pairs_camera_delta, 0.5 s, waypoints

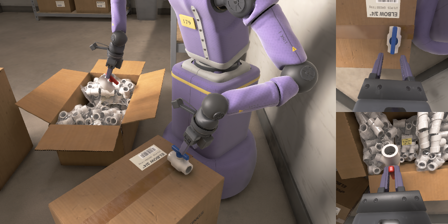R -266 -168 1164, -36 76 54, 8 -55 83, 11. L 62 102 750, -29 65 70, 78 -27 57, 38. Camera 913, 0 -83 -56

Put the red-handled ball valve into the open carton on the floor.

R: position x=+10 y=+31 z=+101 rotation rx=+0.4 ry=-1.3 rz=+1.0 grip=-11 | L: position x=-1 y=+11 z=+8 rotation rx=-0.1 ry=+0.1 rz=+0.0
